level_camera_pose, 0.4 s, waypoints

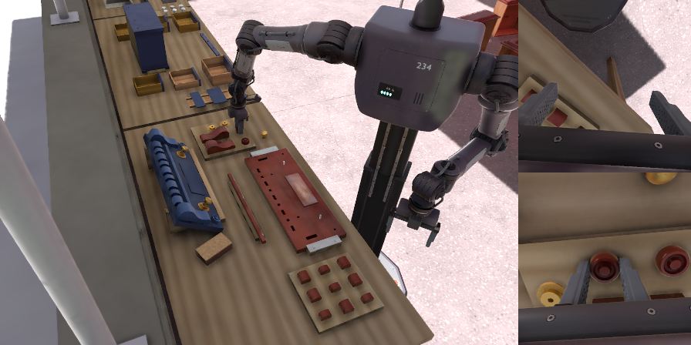R -78 1102 1472, 0 100 1, 37 1 -93, 34. L 463 982 782, 0 100 0, 89 0 -46, 110. Base. Camera 1137, 1 68 73, 100 -1 0
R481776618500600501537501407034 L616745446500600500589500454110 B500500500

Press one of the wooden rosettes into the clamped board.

R488766612500600500533500406000
